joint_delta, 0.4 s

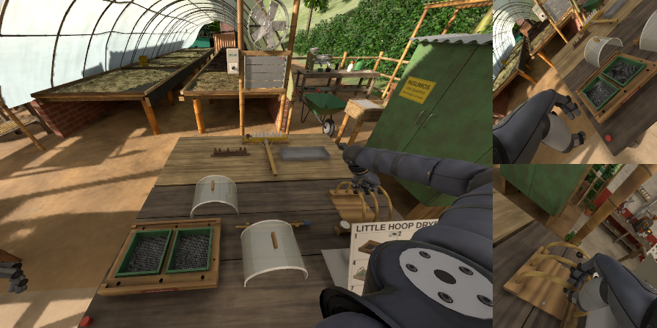R joints 72 93 -93 88 57 -85 119, 329 -703 170, 0 -1 -100, -43 -90 1, 6, tips 15 35 124, 24 56 125, 6 56 125, -10 40 63, -21 39 56. L joints 9 59 15 126 79 -90 -4, 420 330 302, 0 0 -100, -82 57 0, 28, tips 15 -25 124, 24 -69 125, 6 -69 125, -10 -40 66, -22 -39 60. Torso joints 836. Base. Head -28 38. Camera 126 -42 700, 69 -37 -62, -48 -88 0

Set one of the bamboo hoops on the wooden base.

R535539571561490423425494t502514495i498493498m499491496r500500496l500500497 L500500500499500500500500t500500500i500501500m500500500r500500500l500500500 B500500500
